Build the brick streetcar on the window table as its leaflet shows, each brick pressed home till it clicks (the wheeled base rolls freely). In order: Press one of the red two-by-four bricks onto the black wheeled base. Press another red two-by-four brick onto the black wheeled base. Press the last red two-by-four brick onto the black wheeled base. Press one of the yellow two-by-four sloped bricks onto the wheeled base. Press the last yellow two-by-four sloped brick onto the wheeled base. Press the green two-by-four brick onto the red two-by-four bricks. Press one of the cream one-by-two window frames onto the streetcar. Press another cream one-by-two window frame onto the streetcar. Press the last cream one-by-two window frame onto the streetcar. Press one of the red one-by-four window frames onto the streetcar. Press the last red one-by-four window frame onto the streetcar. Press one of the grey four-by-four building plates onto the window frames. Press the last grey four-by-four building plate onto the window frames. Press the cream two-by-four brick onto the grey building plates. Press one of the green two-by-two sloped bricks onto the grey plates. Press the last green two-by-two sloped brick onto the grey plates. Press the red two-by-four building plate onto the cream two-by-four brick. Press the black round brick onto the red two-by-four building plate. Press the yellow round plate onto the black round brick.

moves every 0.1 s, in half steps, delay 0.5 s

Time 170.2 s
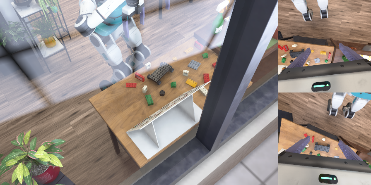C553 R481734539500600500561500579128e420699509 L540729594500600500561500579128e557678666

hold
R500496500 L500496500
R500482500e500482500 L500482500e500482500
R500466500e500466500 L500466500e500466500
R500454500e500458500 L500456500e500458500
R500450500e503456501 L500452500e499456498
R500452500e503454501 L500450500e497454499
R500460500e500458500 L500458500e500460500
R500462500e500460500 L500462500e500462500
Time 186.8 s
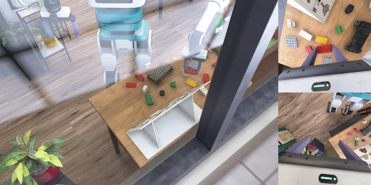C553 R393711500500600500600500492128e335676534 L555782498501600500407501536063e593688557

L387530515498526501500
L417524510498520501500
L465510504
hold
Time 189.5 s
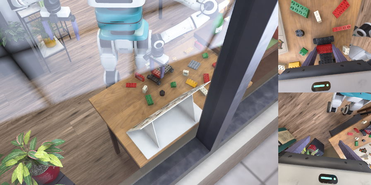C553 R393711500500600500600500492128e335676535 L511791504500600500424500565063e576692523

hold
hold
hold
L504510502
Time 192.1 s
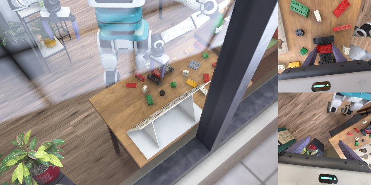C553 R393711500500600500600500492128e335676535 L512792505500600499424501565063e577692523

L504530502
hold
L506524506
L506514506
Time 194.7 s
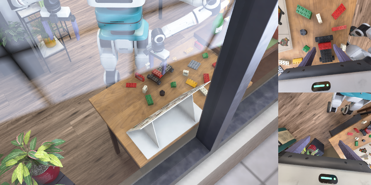C553 R393711500500600500600500492128e335676535 L512782505500600499424500565078e579687526

B500500511
B500500527
B500500543
R504500499 L501502502500498500500 B500500555
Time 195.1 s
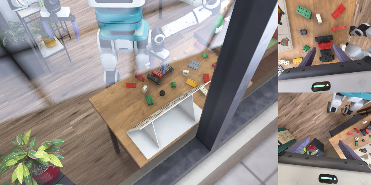C553 R393711500500600500600500492128e335676535 L512782505500600500424500565078e579687526

L501500502 B500500559
L501500502 B500500555
B500500543
B500500527
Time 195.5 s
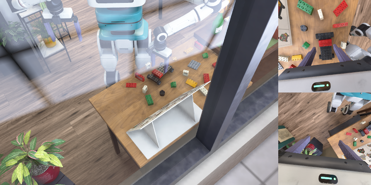C553 R400711495500600500600500499128e340676525 L518782509500600500419500559078e583687535

R497500499
L499500498
R497500499
hold
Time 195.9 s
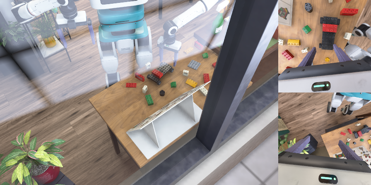C553 R417711487500600500599500516128e352676507 L531782520500600500410500544078e591687557

L500500500
hold
hold
L549488501500510500500
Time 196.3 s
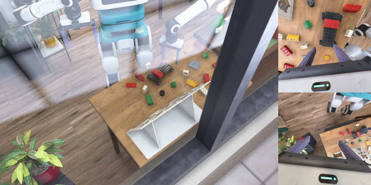C553 R418711486500600500598500517128e353676505 L532782521500600500410500543078e591687559

L598478502500520500500
L615484503500524500500
L615494503500524500500
L615500503500524500500
L615504503502524499500
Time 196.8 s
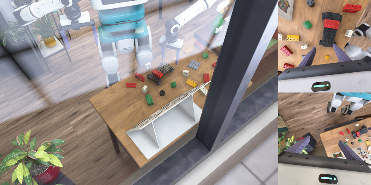C553 R418711486500600500598500518128e353676505 L536781521500600500411500546078e593687563

L615510503501524497500
L615514503499526498500
L615518503500526500500
L613522504502524499500
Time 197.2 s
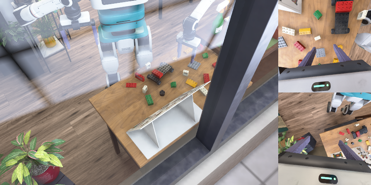C553 R418711486500600500598500518128e353676505 L562779521499600500421500561078e597686584

L610532503501524497500
L599536501499522498500
L560524500499514498500
L519508499
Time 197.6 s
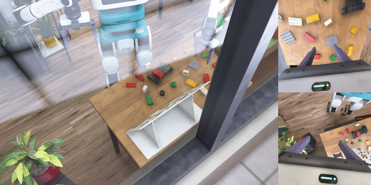C553 R418711486500600500598500518128e353676505 L587781521499600500434499575078e597687591

hold
L498498501
L500504500
L500534500e502498482
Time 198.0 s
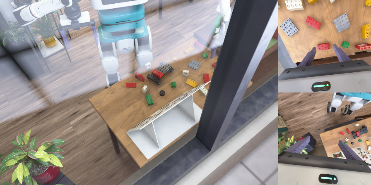C553 R418711486500600500598500518128e353676505 L607788522499600500445499584078e597688588

L500564500e501502468
L501556497
L500536500
L500516500
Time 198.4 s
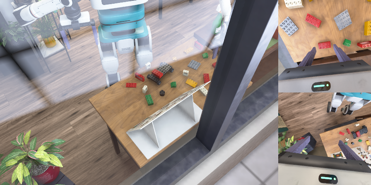C553 R418711486500600500598500518128e353676505 L608788522500600500446500584078e597688588

hold
hold
L500500500499500498475
hold
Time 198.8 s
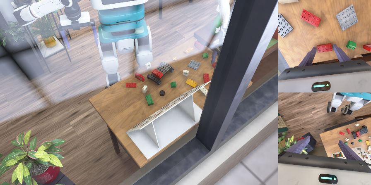C553 R418711486500600500598500518128e353676505 L608799521500600500446500584078e596689582

hold
hold
hold
hold
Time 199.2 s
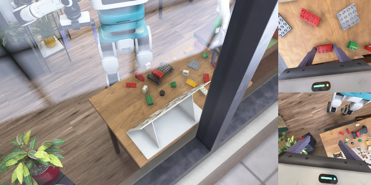C553 R418711486500600500598500518128e353676505 L607800522500600500446500584078e596689582

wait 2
L500446500
L492400498501498502500
L451414494501494502500
L408450489501492502500
L389472485502490499500
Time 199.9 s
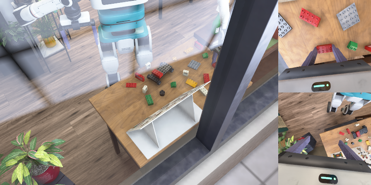C553 R418711486500600500598500518128e353676505 L608800522501600500446501584063e596689582

L382482482500490500500
L381490483501490502500
Re500502500 L383494484501490502500e500492450
L383496484501490502500e498490439
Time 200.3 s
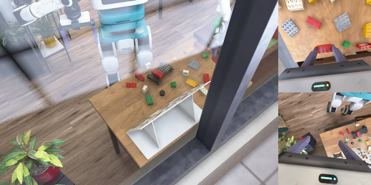C553 R418711487500600500598500518128e353676505 L600784521500600499443501582063e597687590

L382498482499490503500e492494431
L383502484499490503500e487498420
L383504484498490501500e481500410
L383506484498490501500e471502402
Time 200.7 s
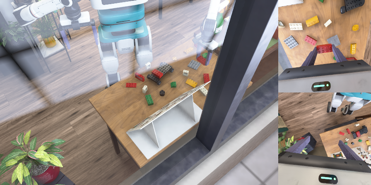C553 R418711486500600500598500518128e353676505 L574780518501600500437501578063e596686582

L383510484499490503500
L385516483499490503500
L395520483500490500500
L436514490
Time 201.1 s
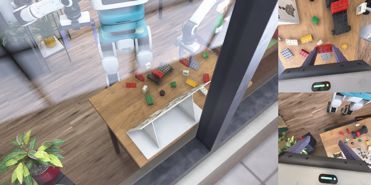C553 R418711486500600500598500518128e353676505 L548780514501600500432501573063e593685564

L479504497499498503500
hold
hold
hold
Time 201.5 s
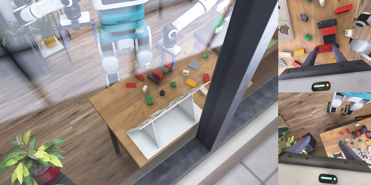C553 R418711486500600500598500518128e353676505 L522783511501600500426501568063e582689542

hold
hold
hold
hold
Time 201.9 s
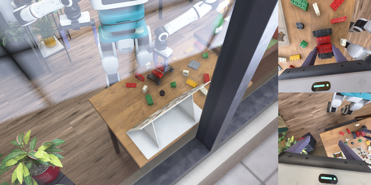C553 R418711486500600500598500518128e353676505 L517784511500600500425500566063e580690540

L503514501
L503526501
L500526500
L499520498
L498516497
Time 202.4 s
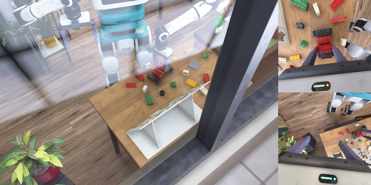C553 R418711486500600500598500518128e353676505 L517784511500600500425500566063e580690540

L498512497
L497508499
L497504502
hold
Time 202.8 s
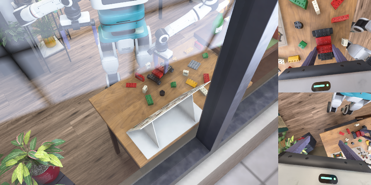C553 R418711486500600500598500518128e353676505 L517789511500600500425500566063e580692539

L499504503
L499510503
L501516502
L501524502e498506497
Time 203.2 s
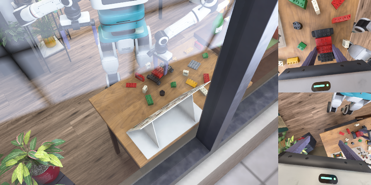C553 R418711486500600500598500518128e353676505 L517791510500600500425500566063e579693539

L504530502e494510494
Le495510496
L506524506
L506514506
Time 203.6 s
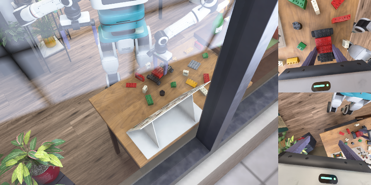C553 R418711487500600500598500518128e353676505 L516791510500600499425500566063e579694539

L506506506
L504504502
L501502502
hold
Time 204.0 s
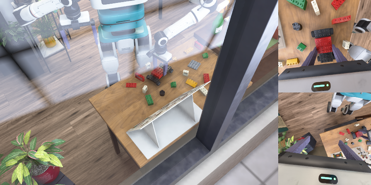C553 R418711487500600500598500518128e353676505 L516792510500600499425500566063e578693538

hold
L501502502500500500515
hold
L502500499
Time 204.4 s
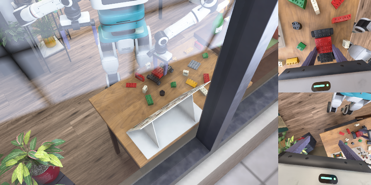C553 R418711486500600500598500518128e353677505 L517792510500600500425500566063e579693539

hold
hold
L500500500
hold
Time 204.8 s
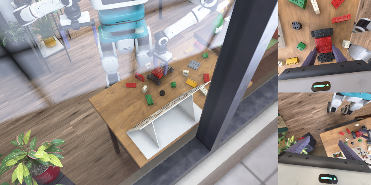C553 R418711486500600500598500518128e353676505 L517792510500600499425500566063e579693539

hold
L500474500
L507448500500502500500
L540444495500516500500
L579450488502530499500
Re500500500 L601464485502536499500e542468570
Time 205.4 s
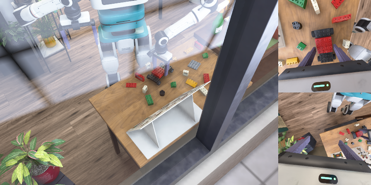C553 R418711486500600500598500518128e353676505 L517792510500600500425500566078e579693539

L607480484500538500500e536478572
L607490484500540500500
L610498484502540499500
L610504484502540499500
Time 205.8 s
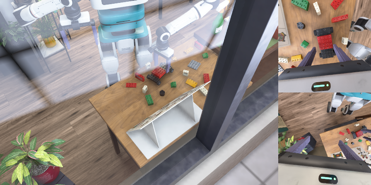C553 R418711486500600500598500518128e353676505 L523782509500600499431501572078e585687547

L610510484499538498500
L608518485499538498500
L607526484501540497500
L603538484501540497500e501504494
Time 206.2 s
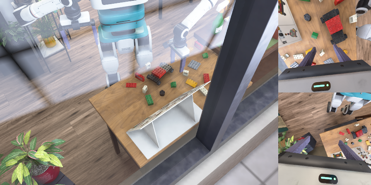C553 R418711486500600500598500518128e353676505 L547778505499600499455500589078e592684561

L592544487499536498500
L555528492499522498500
L518510498
L501500497499502498500
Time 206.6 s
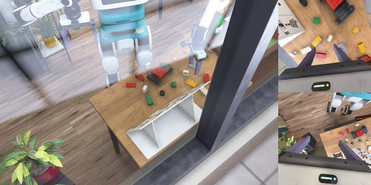C553 R418711486500600500598500518128e353676505 L571781501499600500483500599078e594686568

hold
hold
L499534498
L499566498
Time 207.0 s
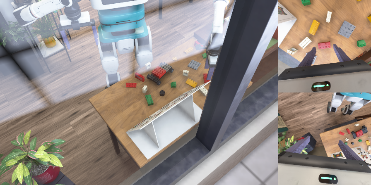C553 R418711486500600500598500518128e353676505 L587788499500600500504500600078e594687566

L498560501
L500536500
L500516500
hold
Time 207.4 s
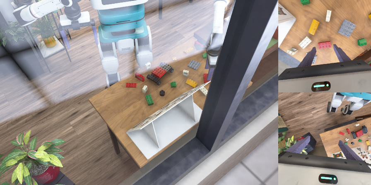C553 R418711486500600500598500518128e353676505 L587789498500600499504501600078e593688565

hold
hold
L500500500500500500475
hold
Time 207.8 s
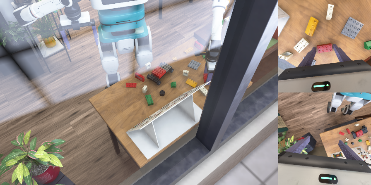C553 R418711486500600500598500518128e353676505 L587800499500600500504500600078e592692561

hold
hold
hold
hold
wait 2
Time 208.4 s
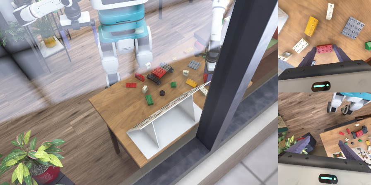C553 R418711486500600500598500518128e353676505 L587800499500600500504500600076e592692561

L500446500
L491398501500496500500
L453410512500480500500
L408446525503462501500
L387470530503454501500e502486503
Re498498501 L383482530501454502500e498488489
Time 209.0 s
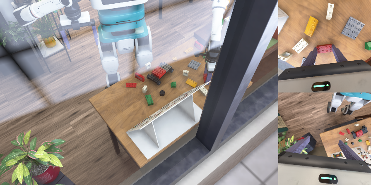C553 R418711486500600500598500518128e353676505 L587799499500600500504500600063e593690563

L380492530501454502500e494492477
L379498531501454502500
L380502530501452502500
L381508531500452500500
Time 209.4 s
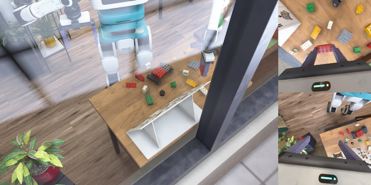C553 R418711486500600500598500518128e353676505 L573782502501600500485501599063e594685568

L383518530498454501500
L392524526499456503500
L433516516499472503500e473514453
L478506507
